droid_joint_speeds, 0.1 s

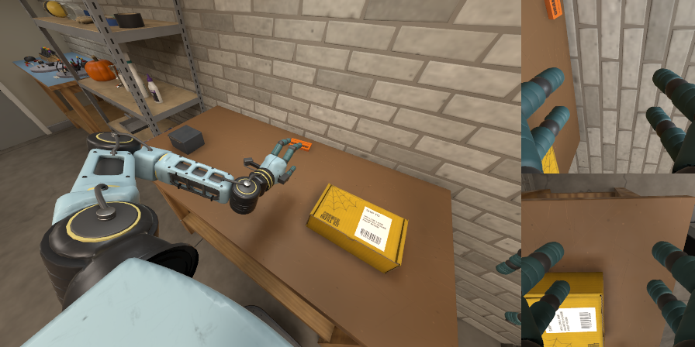R joints 103 68 -89 115 100 -100 -132, 418 -274 1065, 0 0 -100, -100 -1 0, 69, tips 19 -43 131, 19 43 131, -19 43 131, -19 -43 131. L joints 65 74 -92 142 -21 -69 -81, 507 224 1061, 99 0 -13, 13 0 99, 70, tips 18 43 131, 19 -43 132, -19 -43 131, -19 43 131. Torso joints 715. Base. Head 37 46. Camera 117 48 1416, 55 41 -72, 60 -80 0

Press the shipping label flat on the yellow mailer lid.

done
